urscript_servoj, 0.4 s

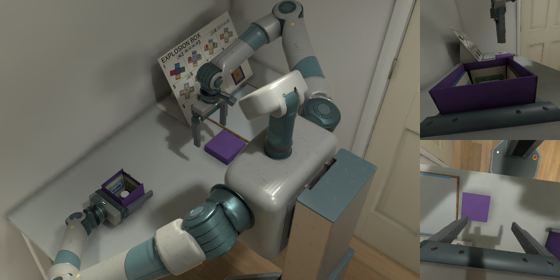R joints 104 47 -111 132 -91 76 -96, 453 -215 133, 0 0 -100, 2 100 0, 128. L joints 48 47 -80 91 -22 43 -109, 544 69 28, -1 -98 -17, -100 1 0, 101. Torso joints 696. Base. Camera -356 746 1431, 44 -52 -73, -77 -64 0
servoj([1.8159, 0.8289, -1.9401, 2.3085, -1.5818, 1.3240, -1.6685]) # right
rq_move(0) # right
servoj([0.8431, 0.8177, -1.3981, 1.5851, -0.3916, 0.7565, -1.9011]) # left
rq_move(54) # left
set_torso([0.696])
set_base([0.000, 0.000, 0.0000])

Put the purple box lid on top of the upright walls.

servoj([1.7374, 0.9961, -2.0205, 2.3363, -1.7257, 1.2893, -1.7773]) # right
servoj([0.8440, 0.8167, -1.3986, 1.5825, -0.3916, 0.7578, -1.9003]) # left
rq_move(67) # left
set_base([0.000, 0.000, -0.0001])
